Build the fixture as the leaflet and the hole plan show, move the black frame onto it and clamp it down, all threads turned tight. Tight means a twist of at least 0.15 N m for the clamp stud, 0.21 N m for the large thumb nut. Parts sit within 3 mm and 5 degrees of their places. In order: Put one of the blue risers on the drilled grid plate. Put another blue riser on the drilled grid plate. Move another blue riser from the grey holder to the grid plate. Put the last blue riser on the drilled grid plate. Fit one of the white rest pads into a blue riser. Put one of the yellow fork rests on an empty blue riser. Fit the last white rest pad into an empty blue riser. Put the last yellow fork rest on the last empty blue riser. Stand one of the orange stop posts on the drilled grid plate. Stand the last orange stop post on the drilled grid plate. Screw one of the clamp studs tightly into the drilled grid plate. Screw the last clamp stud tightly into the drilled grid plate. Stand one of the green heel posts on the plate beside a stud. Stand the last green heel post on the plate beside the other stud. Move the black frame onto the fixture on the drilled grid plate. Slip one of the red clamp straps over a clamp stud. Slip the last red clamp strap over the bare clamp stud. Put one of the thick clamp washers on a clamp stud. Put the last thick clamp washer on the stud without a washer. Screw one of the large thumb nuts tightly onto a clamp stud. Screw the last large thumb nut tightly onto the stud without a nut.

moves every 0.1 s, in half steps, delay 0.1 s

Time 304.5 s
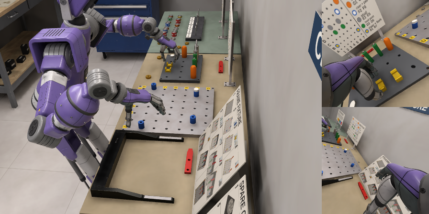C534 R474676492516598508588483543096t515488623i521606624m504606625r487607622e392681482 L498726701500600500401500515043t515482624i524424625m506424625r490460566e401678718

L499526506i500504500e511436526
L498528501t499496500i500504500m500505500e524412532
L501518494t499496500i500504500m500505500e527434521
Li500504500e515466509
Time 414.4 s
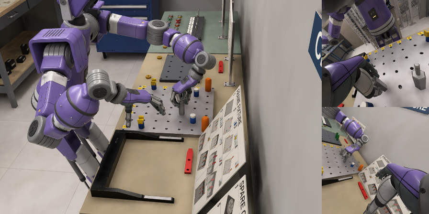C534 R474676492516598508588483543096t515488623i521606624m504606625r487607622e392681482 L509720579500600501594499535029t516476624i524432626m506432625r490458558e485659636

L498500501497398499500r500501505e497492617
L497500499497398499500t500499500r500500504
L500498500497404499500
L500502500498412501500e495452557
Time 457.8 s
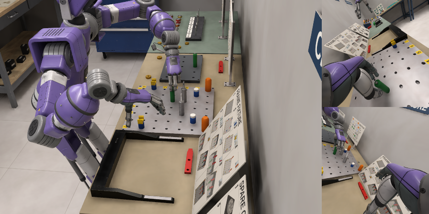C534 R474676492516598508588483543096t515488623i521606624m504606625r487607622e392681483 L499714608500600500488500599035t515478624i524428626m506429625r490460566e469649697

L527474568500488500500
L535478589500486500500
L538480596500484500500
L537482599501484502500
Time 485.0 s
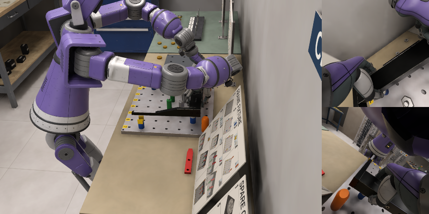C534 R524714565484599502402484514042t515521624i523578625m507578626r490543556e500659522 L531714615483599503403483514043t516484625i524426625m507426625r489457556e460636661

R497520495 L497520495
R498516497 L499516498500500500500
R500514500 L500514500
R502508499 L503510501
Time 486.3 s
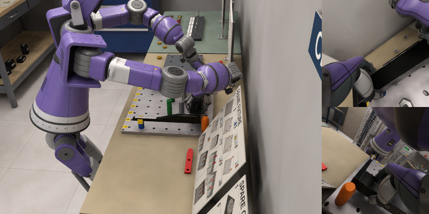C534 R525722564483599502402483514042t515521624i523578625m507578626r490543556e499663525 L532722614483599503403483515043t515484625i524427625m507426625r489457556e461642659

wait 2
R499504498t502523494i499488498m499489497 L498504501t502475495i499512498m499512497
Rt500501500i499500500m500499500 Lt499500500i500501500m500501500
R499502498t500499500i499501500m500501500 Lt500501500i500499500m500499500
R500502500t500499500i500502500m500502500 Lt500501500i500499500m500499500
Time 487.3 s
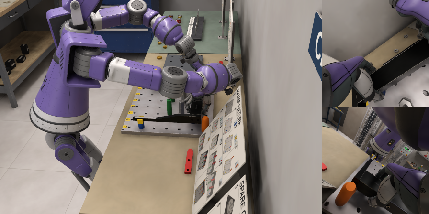C534 R524722564483599502403483514050t515517624i523582625m506582626r490543556e499663525 L532722614483598503403483514050t515488625i524422626m507423626r489457556e461642659

Rt500491500i500504500m500504500r500499505 Lt500504500i500493500m500492500r501501505
Rt500498500i500499500m500499500r500499505 Li500498500m500498500r501501505
Ri500497500r500499505 Lt500499500r501501505
Rr500499504 Lr500501504
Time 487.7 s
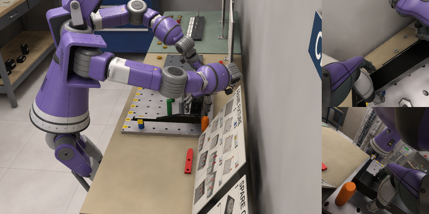C534 R524722564483599502403483514065t515507624i523587625m506586626r490541562e499663525 L532722614483598503403483514064t515493624i524414625m507414625r490459562e461642659

R500488500t500501500 L500488500t500499500r500501503
R500470500e503480489 L500470500
R500458500r500500501 L500456500
R500456500 L500454500e496470505
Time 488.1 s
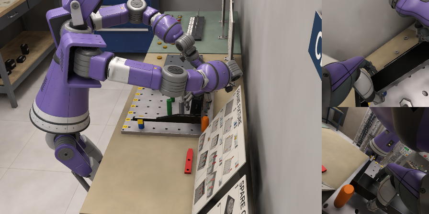C534 R525718564483599502402483514062t515508624i523585625m506585626r490541565e500662524 L532718614483599503403483514062t515492624i524415625m507415625r490460566e461641660

R500458500501506502500 L492458510500498500500e489466513
R500466500501518502500 L473466526500492500500e479464531
R500468500500528500500 L453474545499488498500
R499470498500534500500 L433490562501486497500
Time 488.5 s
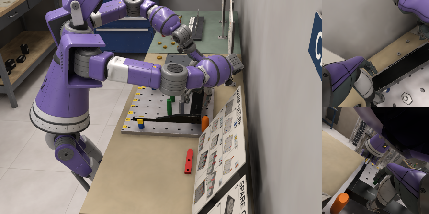C534 R525710564483598504404483523062t515508624i523585625m506585626r490541566e500658520 L528710617484599502402484511062t515492624i524415625m507415625r490460566e458633664

R500466496500536500500 L422496571501484497500
R498470492500536500500 L418500573499484498500e434480573
R500474488502538499500 L419500575499484498500e428482570
R500478484503538501500 L419498575501484497500e423490566
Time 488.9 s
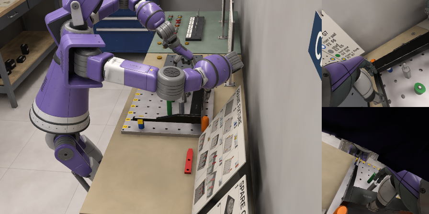C534 R524703564485599508414483548062t515508624i523585625m506585626r490541566e497656510 L511709633487599500401487499062t515492624i524415625m507415625r490460566e446628680

R499484479501538502500 L419498575502484499500e418496562
R499490475500536500500 L418500576502484499500e412504559
R498494471500536500500 L419500575500484500500e399526562
R497496469501538502500 L418502576500484500500
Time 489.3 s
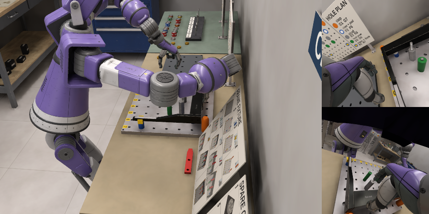C534 R524700559488599512431483570062t515508624i523585625m506585626r490541566e492654498 L494709649489599499402489487062t515492624i524415625m507415625r490460566e427627693

R497494469502536499500e462486446 L421498574501486497500e384536545
R498496466500536500500 L421500574501486497500e377540533
R499496463500538500500 L418502576501484497500
R498496466500536500500 L420500572502484499500
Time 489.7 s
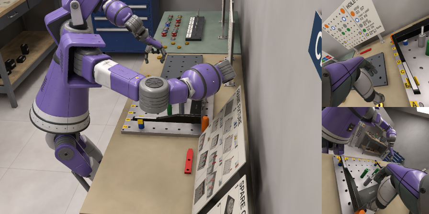C534 R524699552492599515453483587062t515508624i523585625m506585626r490541566e484652486 L476709665492600498403491476062t515492624i524415625m507415625r490460566e401636704

R498496466500536500500 L419500575502484499500
R498496466502538499500 L419498575502484499500
R498496466502538499500 L418500576502484499500
R499494468500536500500 L419500575502484499500
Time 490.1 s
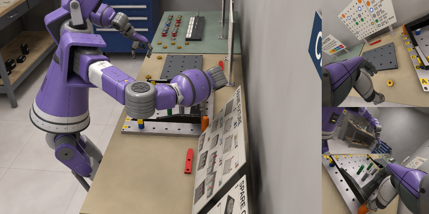C534 R524699545497599517479483596062t515508624i523585625m506585626r490541566e474650476 L458708681494600498407493464062t515492624i524415625m507415625r490460566e372645703

R498496466500536500500 L418500576501484497500
R498496466500536500500 L423500573502484496500
R498496466500538500500 L421500574503484498500e414530440
R499496468500538500500 L419500575502484499500e428526441
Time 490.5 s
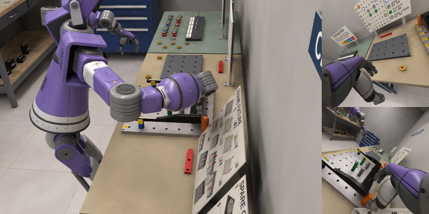C534 R524697537501599517507483598062t515508624i523585625m506585626r490541566e464647469 L441709698497600498412496453062t515492624i524415625m507415625r490460566e348653692

R497496469500536500500 L419500575502484499500e437518443
R499494468502536499500 L419500575502484499500e446512446
R498496466500536500500 L421500574502484496500e459508452
R498496466500536500500 L421500574502484496500e465502458
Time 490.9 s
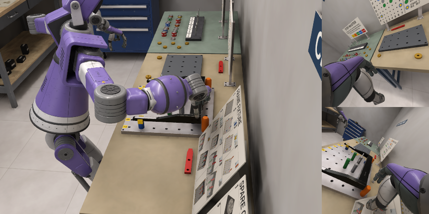C534 R524697530506598516534483592062t515508624i523585625m506585626r490541566e453644464 L423709714498600499418498443062t515492624i524415625m507415625r490460566e334657679

R498496473500532500500 L430500566502486499500e474500469
R498498478500526500500 L442500554502488499500e484504477
R501498486500518500500 L463500535502492499500e492504486
L483498515
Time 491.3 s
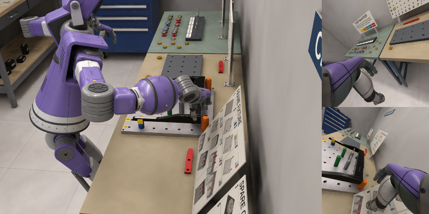C534 R523696524509598515554483583062t515508624i523585625m506585626r490541566e445640461 L409709727500600500424500435062t515492624i524415625m507415625r490460566e328658672

hold
hold
R500500500
B500500497
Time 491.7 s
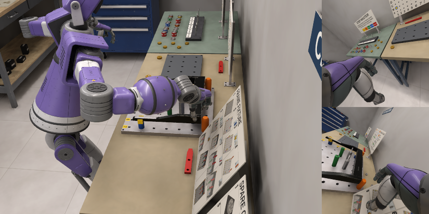C534 R524696524510598514555483582062t515508624i523585625m506585626r490541566e444640461 L408708728500600500424500435062t515492624i524415625m507415625r490460566e327658671

B499501490
B498501480
B498502470
B497502460
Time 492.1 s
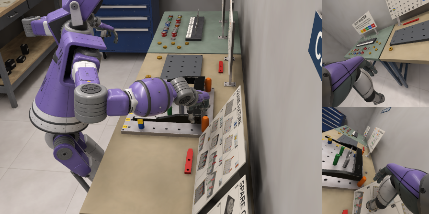C534 R521696519510598514559483579062t515508624i523585625m506585626r490541566e440640460 L413708728500600500422500438062t515492624i524415625m507415625r490460566e329658673

B496503451
B496503443
B496504435
B495504430
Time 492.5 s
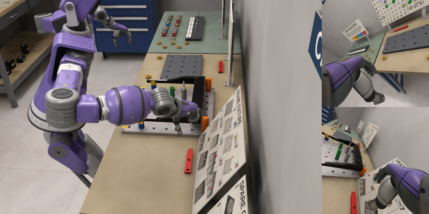C534 R508696501512598512570483569062t515508624i523585625m506585626r490541566e421640456 L434708724500600500413500451062t515492624i524415625m507415625r490460566e342658683

B494504425
B494505422
B494505421
B494505421
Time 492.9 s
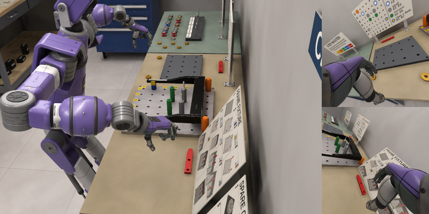C534 R484696479515598509584483551062t515508624i523585625m506585626r490541566e390640455 L464708713500600500404500472062t515492624i524415625m507415625r490460566e364658694

B495505423
B495504426
B495504430
B495504434
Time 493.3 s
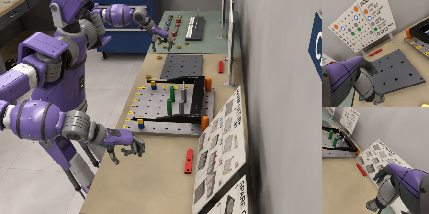C534 R457696463517598505594483531062t515508624i523585625m506585626r490541566e359640461 L491708696500600500400500495062t515492624i524415625m507415625r490460566e389658700

B496503441
B496503450
B497503458
B498502467
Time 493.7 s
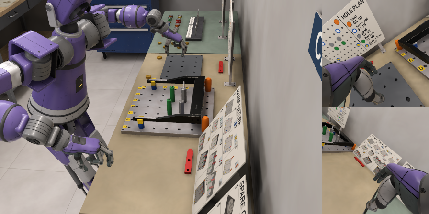C534 R434696456517598503597483514062t515508624i523585625m506585626r490541566e336640471 L507708679500600500401500512062t515492624i524415625m507415625r490460566e409658700

B498501478
B499500488
hold
hold
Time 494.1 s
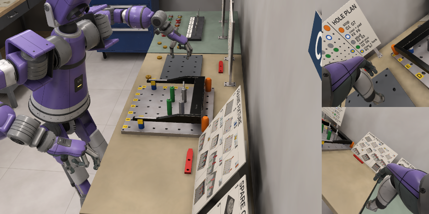C534 R426696454517598501598483508062t515508624i523585625m506585626r490541566e327640476 L512708672500600500402500518062t515492624i524415625m507415625r490460566e417658699

hold
hold
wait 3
Lt505497501i500497500m500499500
Lt530481499i501483498m500488502r500501507
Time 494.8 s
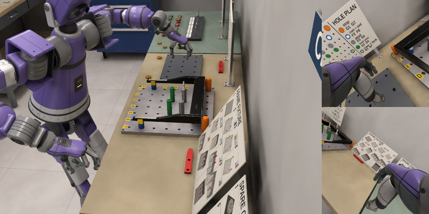C534 R426696454517598502598483508062t515508624i523585625m506585626r490541566e327640476 L512708672500600500402500518062t515492624i524415625m507415625r490460566e417658699

Lt551457486i502462489m499471501r498492533
Lt550436468i502454480m498450490r495451553
Lt521427455i501462477m498450481r492407533
Lt490441460i501478483m498462478r492407502
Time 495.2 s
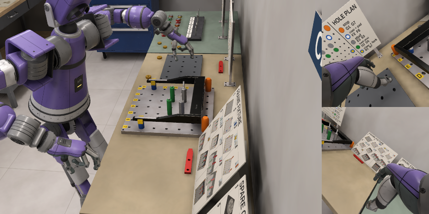C534 R426696454517598502598483508062t515508624i523585625m506585626r490541566e327640476 L512708672500600500402500518057t565455614i526380616m506386626r488453600e417658699

Lt481465476i501490490r498442482
Lt488488493i501497497m500495495
Lt497502505i501507507m500525516r502506504
Lt494512514i502515513m500581516r504554518
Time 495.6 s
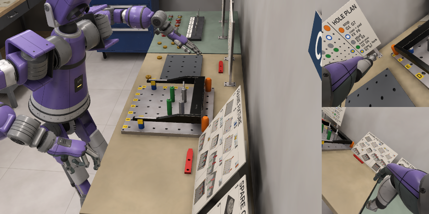C534 R426696454517598502598483508062t515508624i523585625m506585626r490541566e327640476 L512708672500600500402500518029t558397574i527358599m504349605r482360603e417658699

Lt485518517i502527520m501606478r507596492
Lt477519513i502521514m501581442r507589453
Li501514508r505550443
Lt489505501i500508504m500504472
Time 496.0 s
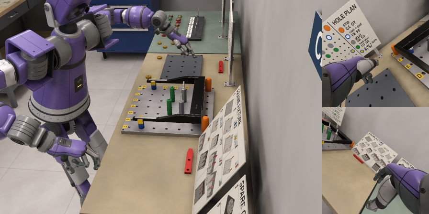C534 R426696454517598502598483508062t515508624i523585625m506585626r490541566e327640476 L512708672500600500402500518000t543413592i529382618m505456593r489453600e417658699

Lt496503501i499505502
Lt499503501m500500498r500499494
L509506511r500499495
L527516528499500498500r500499496
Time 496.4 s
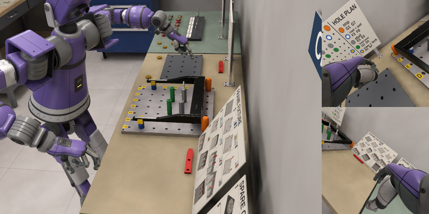C534 R426696454517598502598483508062t515508624i523585625m506585626r490541566e327640476 L512708672500600500402500518000t533420594i529390621m505460565r490464563e417658699

L544528546t500501500
L557534559500500496500e539506499
L561538566501500494500e547512497
L562540567501500494500e551512495
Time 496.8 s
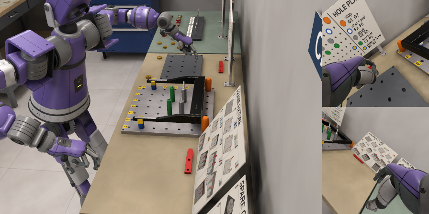C534 R426696454517598502598483508062t515508624i523585625m506585626r490541566e327640476 L521714681502600499402502518000t533422594i529390621m505460564r490463559e423658699

L563540569500500496500e559512490
L564540566500500496500
L563538565499500494500
L563538565500500493500
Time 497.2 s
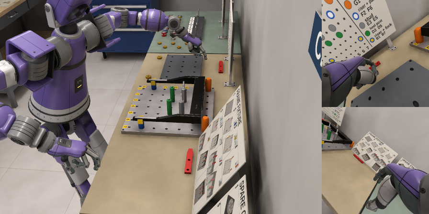C534 R426696454517599502598483509062t515508624i523585625m506585626r490541566e327641476 L534723696504600498402504518000t533422594i529390621m505460564r490463559e436661698

L553532556501498494500
L537520541
L523508530502500496500e528536476
L516508518e519556474
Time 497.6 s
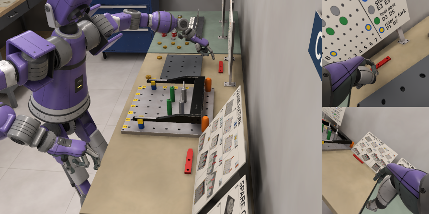C534 R426696454517598501598483508062t515508624i523585625m506585626r490541566e327640476 L545729708507600498402508518000t533422594i529390621m505460564r490463559e451663693

L509512506e512538481
hold
hold
hold
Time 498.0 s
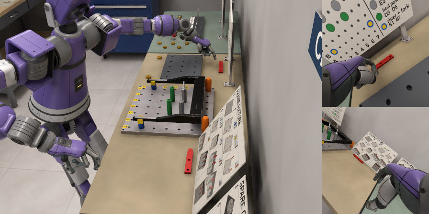C534 R426696454517599502598483509062t515508624i523585625m506585626r490541566e327640476 L547731710509600499402509518000t533422594i529390621m505460564r490463559e454670689

hold
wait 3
L499502498
hold
L500500500
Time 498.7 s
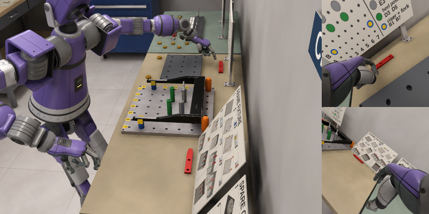C534 R426696454517598502598483508062t515508624i523585625m506585626r490541566e327640476 L547731710509600499402509518000t533422594i529390621m505460564r490463559e454670689

hold
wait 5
L488478503e481482514
L473456505e461466528
L459438506498500501500e446464531
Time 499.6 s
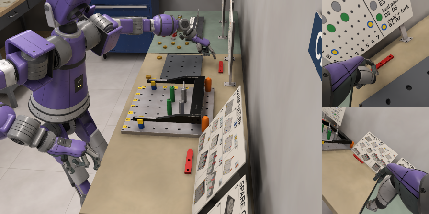C534 R426696454517598502598483509062t515508624i523585625m506585626r490541566e327640476 L546729710509600499402509518000t533422594i529390621m505460564r490463559e452669691

L453428508e441474527
L451420509
L451418509
L450420510
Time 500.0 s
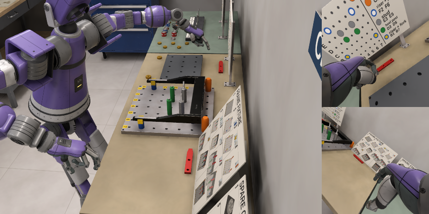C534 R426696454517598502598483508062t515508624i523585625m506585626r490541566e327640476 L537714712509600499402509518000t533422594i529390621m505460564r490463559e440663696

L450422510
L451424509
L454428509
L460438508e476494503
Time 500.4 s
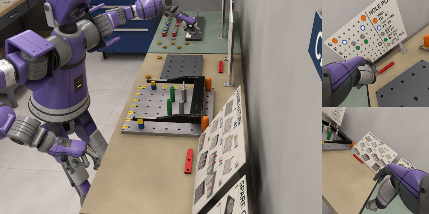C534 R426696454517598502598483508062t515508624i523585625m506585626r490541566e327640476 L526696714509600499402509518000t533422594i529390621m505460564r490463559e429660699

L471456506
L484476505
L496494500500500500500
hold
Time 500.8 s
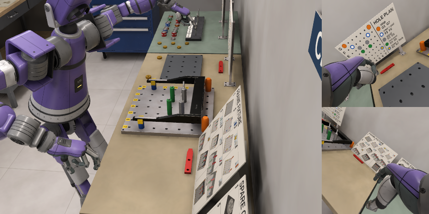C534 R426696454517598501598483508062t515508624i523585625m506585626r490541566e327640476 L519686715509600498402509518000t533422594i529390621m505460564r490463559e425658699

hold
hold
L502496499
L505488497503502501500
L509476492506504499500
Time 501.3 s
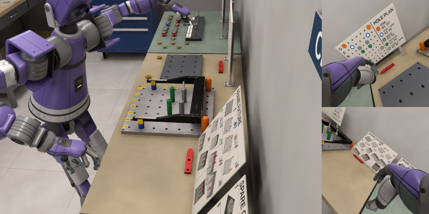C534 R426696454517598501598483508062t515508624i523585625m506585626r490541566e327640476 L519686715509600499402509518000t533422594i529390621m505460564r490463559e425658699

L513464487508508498500
L517452478511510498500e514470503
L523444469513512499500e517456504
L528440457516514500500e524458501
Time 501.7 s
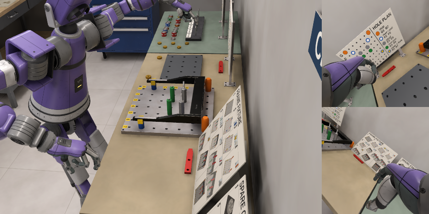C534 R426696454517598502598483509062t515508624i523585625m506585626r490541566e327640476 L522678712510599504403509523000t533422594i529390621m505460564r490463559e427654700

L532434445518518498500e529460498
L537432430518522498500e537456496
L537438419516526500500e542456493
L536444403516528500500e549460489
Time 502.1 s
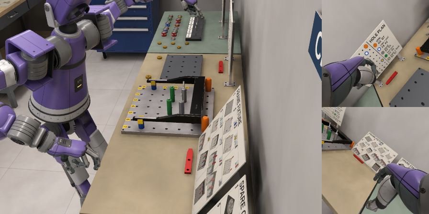C534 R426696454517598501598483509062t515508624i523585625m506585626r490541566e327640476 L529664701512598515407506537000t533422594i529390621m505460564r490463559e434645700

L534454390517530501500e552466485
L530466381515532502500e557470482
L526478374513534502500e559478478
L517492367511534503500e560488475
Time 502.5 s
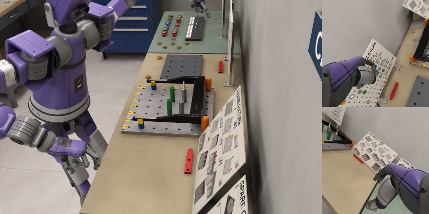C534 R426696454517598501598483508062t515508624i523585625m506585626r490541566e327640476 L537654678516596524418499557000t533422594i529390621m505460564r490463559e446637697

L508506364508536505500e560496472
L498514367504536507500e562510471
L489526375501534509500e557522470
L480530388498532508500
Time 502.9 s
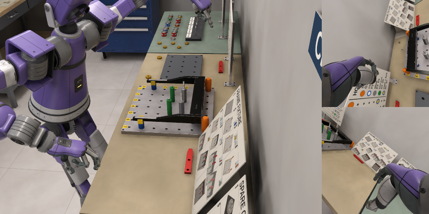C534 R426696454517598502598483508062t515508624i523585625m506585626r490541566e327640476 L539654649519595526436492577000t533422594i529390621m505460564r490463559e459637691

L472540400496530512500
Re499500498 L466536413493526511500e536546475
L463538429492522510500e527556479
L461542444490518511500e519560481
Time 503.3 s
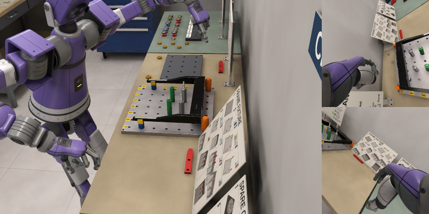C534 R426696454517598501598483508062t515508624i523585625m506585626r490541566e327640476 L534662627517597520455490589000t533422594i529390621m505460564r490463559e469644685

L461534459488514512500e507556489
L461540467488512512500e503560489
L462534481490508511500e494558494
L465530493490504511500e486552497
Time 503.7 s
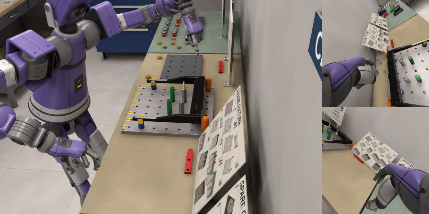C534 R426696454517599502598483509062t515508624i523585625m506585626r490541566e327639476 L525671616511599511467494594000t533422594i529390621m505460564r490463559e471657682

L469530500492502510500e483548499
L472526503493500507500e479542501
L474524507494498509500e479536504
L478518511495498508500e482526504
